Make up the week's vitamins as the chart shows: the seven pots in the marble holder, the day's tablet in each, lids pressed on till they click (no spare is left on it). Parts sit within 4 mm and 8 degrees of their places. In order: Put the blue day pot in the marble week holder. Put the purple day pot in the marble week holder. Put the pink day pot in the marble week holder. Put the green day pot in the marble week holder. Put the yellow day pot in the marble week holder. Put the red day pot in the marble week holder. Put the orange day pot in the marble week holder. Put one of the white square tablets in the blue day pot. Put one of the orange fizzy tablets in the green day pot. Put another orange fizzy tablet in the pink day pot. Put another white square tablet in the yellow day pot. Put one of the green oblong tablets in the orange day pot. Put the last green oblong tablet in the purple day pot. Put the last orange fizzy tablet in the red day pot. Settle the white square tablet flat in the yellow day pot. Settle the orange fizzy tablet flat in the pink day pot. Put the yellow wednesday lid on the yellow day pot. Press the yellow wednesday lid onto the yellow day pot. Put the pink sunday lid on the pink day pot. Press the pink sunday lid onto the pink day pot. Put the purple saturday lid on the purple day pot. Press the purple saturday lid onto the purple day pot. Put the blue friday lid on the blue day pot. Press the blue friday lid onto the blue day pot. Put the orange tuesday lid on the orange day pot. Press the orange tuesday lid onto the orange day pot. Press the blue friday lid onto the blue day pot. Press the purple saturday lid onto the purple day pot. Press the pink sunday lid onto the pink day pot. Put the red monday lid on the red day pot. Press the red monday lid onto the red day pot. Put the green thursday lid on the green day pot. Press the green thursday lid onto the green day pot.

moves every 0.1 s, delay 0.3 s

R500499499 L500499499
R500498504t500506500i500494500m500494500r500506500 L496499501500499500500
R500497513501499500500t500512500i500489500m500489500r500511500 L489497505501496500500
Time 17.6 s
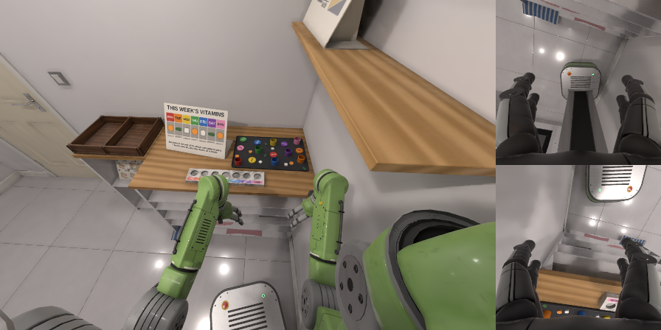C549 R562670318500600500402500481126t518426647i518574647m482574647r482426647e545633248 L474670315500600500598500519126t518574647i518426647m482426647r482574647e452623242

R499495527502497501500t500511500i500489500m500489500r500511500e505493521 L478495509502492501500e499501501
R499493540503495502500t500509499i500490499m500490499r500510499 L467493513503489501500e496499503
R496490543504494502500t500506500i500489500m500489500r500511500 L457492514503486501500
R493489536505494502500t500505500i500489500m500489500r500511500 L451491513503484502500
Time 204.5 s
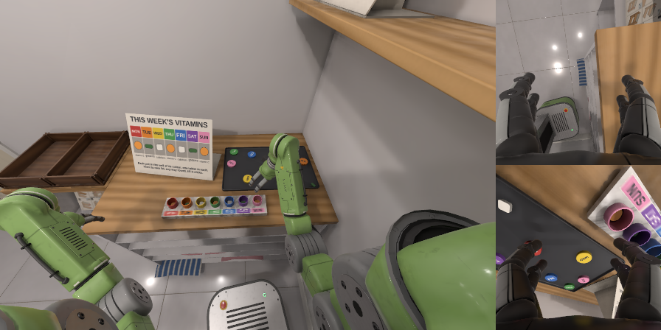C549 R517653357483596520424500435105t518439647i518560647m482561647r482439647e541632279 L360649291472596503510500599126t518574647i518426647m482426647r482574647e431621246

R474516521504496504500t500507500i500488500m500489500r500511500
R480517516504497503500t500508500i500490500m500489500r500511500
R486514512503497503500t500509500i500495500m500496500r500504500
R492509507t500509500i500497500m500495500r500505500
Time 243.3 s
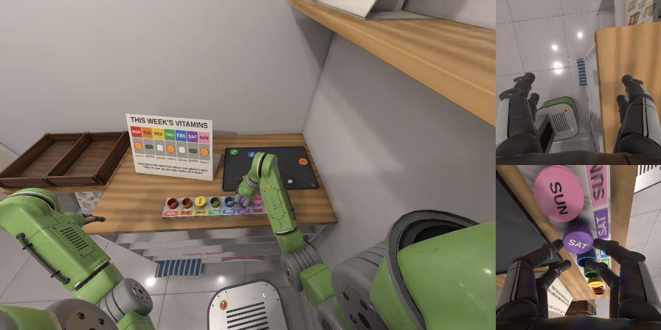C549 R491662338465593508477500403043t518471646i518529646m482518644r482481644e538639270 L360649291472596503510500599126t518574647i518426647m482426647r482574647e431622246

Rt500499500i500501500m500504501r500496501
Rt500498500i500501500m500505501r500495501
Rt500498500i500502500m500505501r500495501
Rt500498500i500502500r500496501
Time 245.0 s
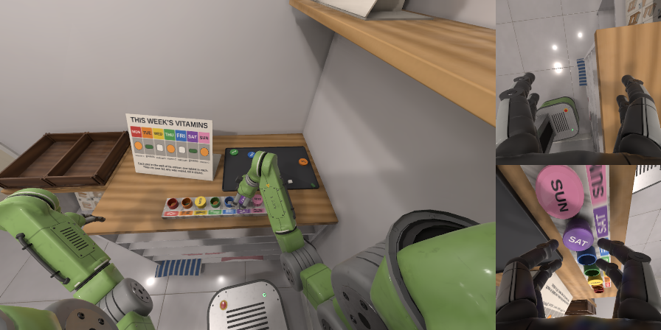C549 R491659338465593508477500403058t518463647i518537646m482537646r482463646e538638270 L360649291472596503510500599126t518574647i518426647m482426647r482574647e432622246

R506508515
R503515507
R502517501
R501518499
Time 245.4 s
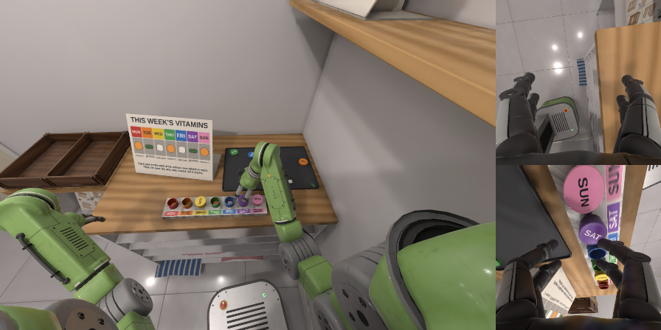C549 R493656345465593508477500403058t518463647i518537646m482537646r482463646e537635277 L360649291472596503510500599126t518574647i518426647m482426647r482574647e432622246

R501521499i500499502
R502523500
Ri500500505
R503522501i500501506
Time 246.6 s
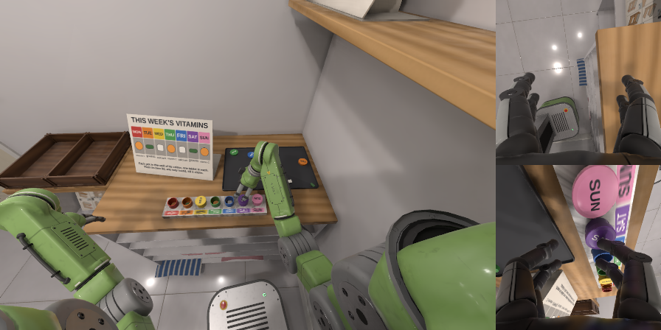C549 R493660349465594505477497403057t518463647i518536646m482537646r482463646e537635281 L360649292472596503510500599126t518574647i518426647m482426647r482574647e431622247

R508491548502519500500i500498496
R510497552502520500500
R510498554502520500500i500499497
R510499555501520500500
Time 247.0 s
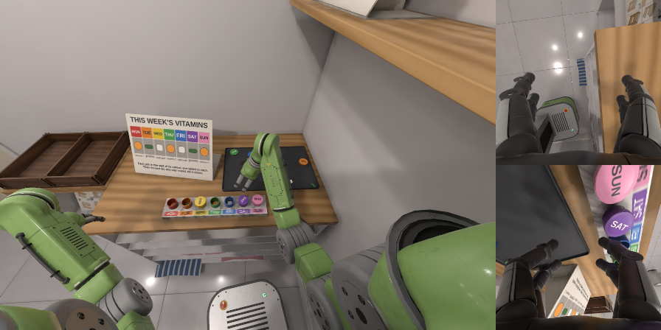C549 R495654358467594512464499407060t518463647i518539651m482537646r482463646e536632285 L360649291472596503510500599126t518574647i518426647m482426647r482574647e432622245

R509499555501521500500
R509499555502521500500
R509501554502521500500
R510508551502521500500
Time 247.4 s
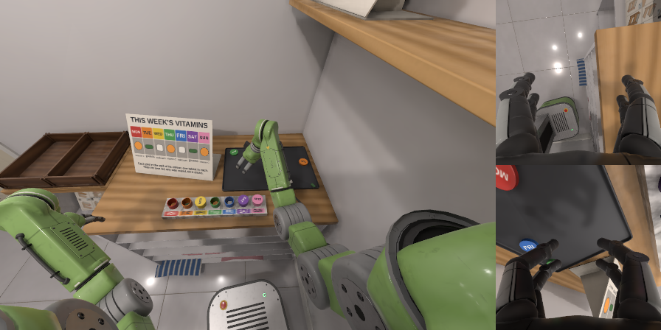C549 R498653378471594520442499419058t518463647i518536647m482537646r482463646e534627300 L360649291472596503510500599126t518574647i518426647m482426647r482574647e432622245

R509515546502520500500
R507518536501517500500
R505517526501513501500
R504511513502507500500
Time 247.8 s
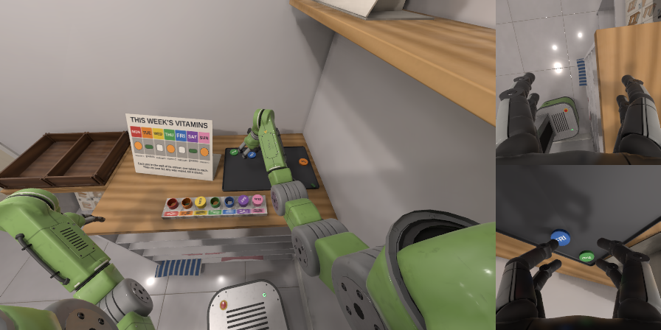C549 R503655404480594528419500442058t518463647i518537647m482537646r482463646e532616314 L360649291472596503510500599126t518574647i518426647m482426647r482574647e432622245

R502504504502503500500
hold
hold
hold
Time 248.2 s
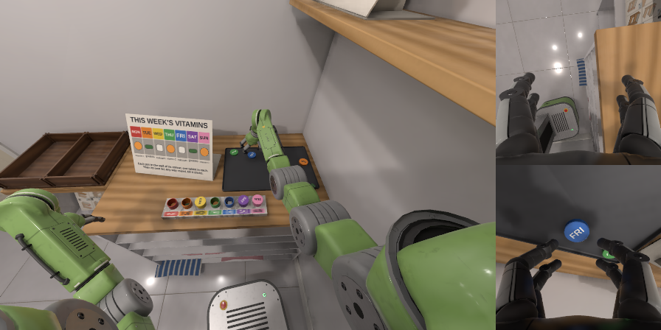C549 R505662416485594532409500458058t518463647i518537647m482537646r482463646e531609321 L360649291472596503510500599126t518574647i518426647m482426647r482574647e432622245

R501500499
R501501499
R501508500
R500515501
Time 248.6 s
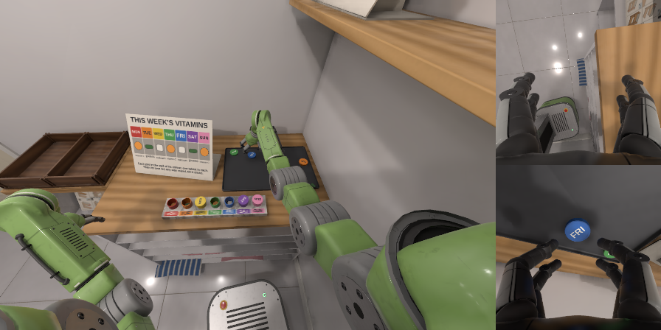C549 R505662417485593533409500459058t518463647i518537647m482537646r482463646e531609321 L360649291472596503510500599126t518574647i518426647m482426647r482574647e432622245

R500519501
R499518501
R500513500
R500506500
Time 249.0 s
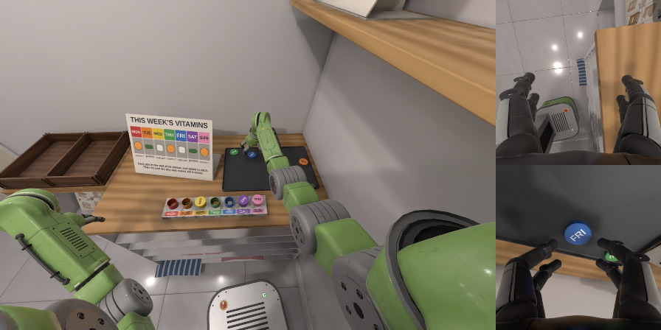C549 R505666417485593533409500459058t518463647i518537647m482537646r482463646e531609321 L360649291472596503510500599126t518574647i518426647m482426647r482574647e432622245

hold
Ri500501500
hold
hold
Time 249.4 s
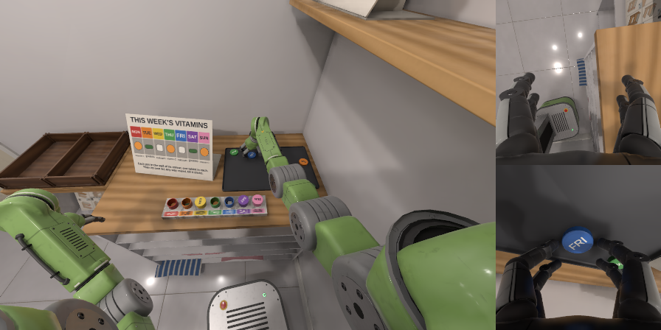C549 R504671418485593533409500459057t518463647i518536647m482537646r482463646e530608322 L360649291472596503510500599126t518574647i518426647m482426647r482574647e432622245

Rt500506500i500494500m500495500r500505500
Rt500511500i500489500m500489500r500511500
Rt500503500i500494500m500495500r500505500
Rt500507498i500487498m500488498r500512498
Rt500511497i500482496m500484496r500516496
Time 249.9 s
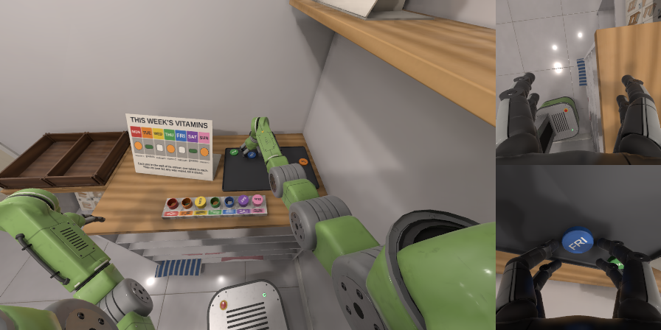C549 R504671418485593533409500459056t518464647i518536646m482536646r482464646e530608322 L360649291472596503510500599126t518574647i518426647m482426647r482574647e432622245

Rt500512497
R501499498t500513497i500482496m500489497r500511497
R501495498t500514497i500481496m500494499r500506499
R501488499t500512497i500484496m500499500r500501500
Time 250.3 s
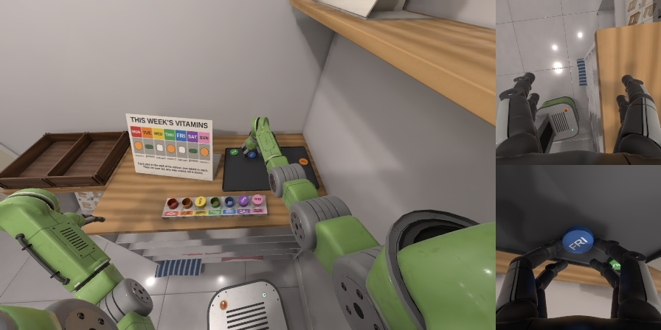C549 R504671418485593533409500459043t518470646i518529646m482523645r482477645e530608322 L360649291472596503510500599126t518574647i518426647m482426647r482574647e432622245

R501481499t500508499i500489498m500506502r500494502
R501475498500499500500t500505499i500491498m500509503r500491503
R500470497500497500500
R498469491500494500500t500507499m500503501r500497501
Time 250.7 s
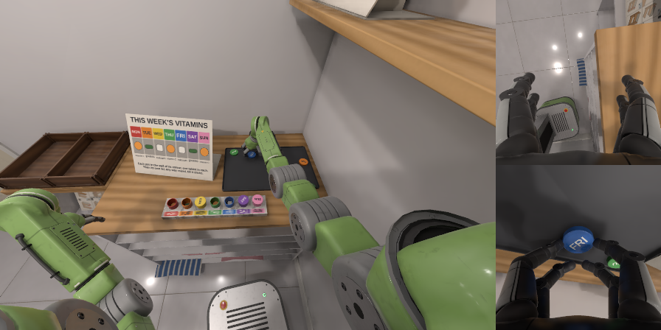C549 R504669418485593533409500459042t518471646i518530647m482512642r482488642e530608322 L360649291472596503510500599126t518574647i518426647m482426647r482574647e432622245

R494474479499489500500t500510498i500488497m500498499r500502499
R489482465499485500500t500511497i500485496m500495498r500505498
R485491454500484500500t500512497i500483496m500493498r500507498
R483498448500484500500t500513496i500482495m500494498r500506498
